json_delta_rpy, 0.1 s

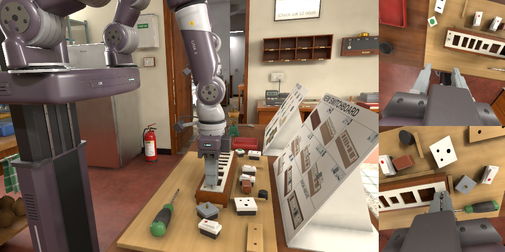R 450 -106 83, -1 3 -100, -1 -100 -3, 8. L 399 190 213, 1 0 -100, 0 -100 0, 47. Base. Camera 551 -662 363, -26 93 -24, 96 26 -3

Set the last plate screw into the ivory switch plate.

{"right": {"position": {"x": 0.1, "y": -0.2, "z": -1.8}, "grip": 0.00}}
